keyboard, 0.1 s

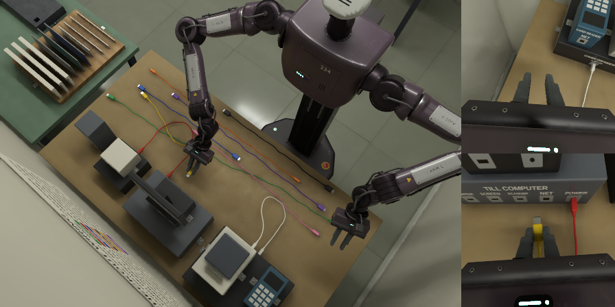R -177 1411 468, -36 77 -53, -82 0 57, 15. L 338 1252 156, -28 76 -59, -91 -1 42, 23. Base. Camera 1475, -1 93 36, 100 1 0

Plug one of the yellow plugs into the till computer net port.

R> a7 f9 s6 e1 x15
